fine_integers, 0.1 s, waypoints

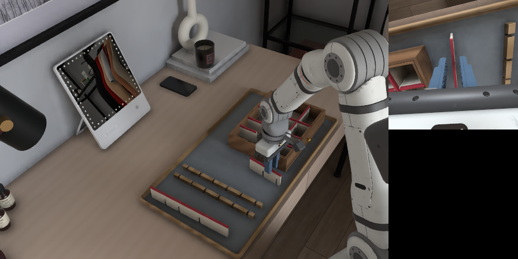R 484 -45 829, 0 0 -100, -29 96 0, 20. Camera -195 535 1779, 67 -33 -67, -49 -87 -6
48437,-4515,82892,4627,-31053,-74,1994

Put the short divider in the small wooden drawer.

48446,-4513,81070,4632,-31223,-92,1994
